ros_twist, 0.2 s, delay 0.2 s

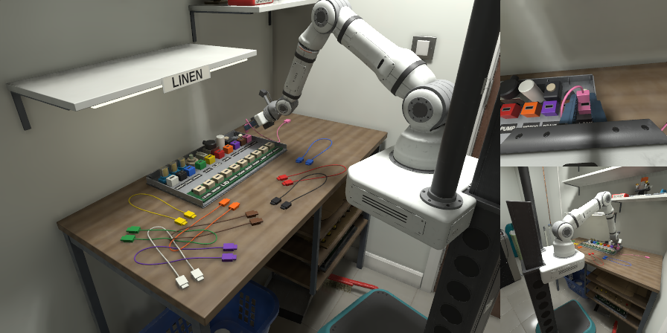R 772 62 85, 79 23 -57, 28 -96 0, 21. Base. Camera -374 918 651, 71 -53 -47, -61 -79 -4

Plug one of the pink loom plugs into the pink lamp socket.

twist: {linear: {x: -0.001, y: -0.005, z: -0.036}, angular: {x: 0.00, y: 0.00, z: 0.00}}
gripper: {position: 0.000}
cmd_vel: {linear: {x: 0.000, y: 0.000}, angular: {z: 0.00}}
